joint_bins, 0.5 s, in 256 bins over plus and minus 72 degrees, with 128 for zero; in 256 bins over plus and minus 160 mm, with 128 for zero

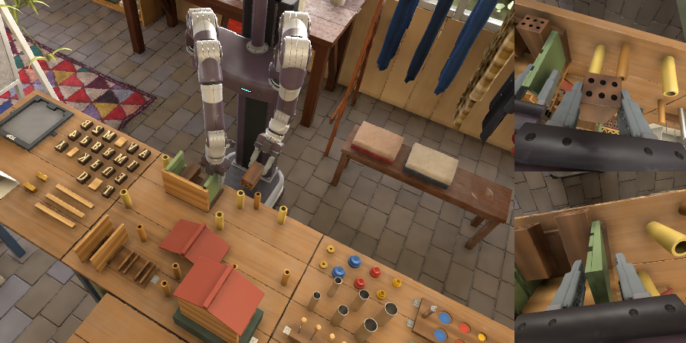R joints -39 61 15 66 -4 35 40, 455 120 115, 5 -1 -100, -3 100 -1, 44. L joints 26 16 55 120 -28 -47 1, 361 252 174, 59 -9 -80, 1 99 -11, 48. Torso joints 832. Base. Camera 1193 628 1352, -55 -25 -80, -49 87 6

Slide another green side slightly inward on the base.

128 128 128 128 129 128 127 24 128 128 128 128 128 128 128 107 128 128 128 128
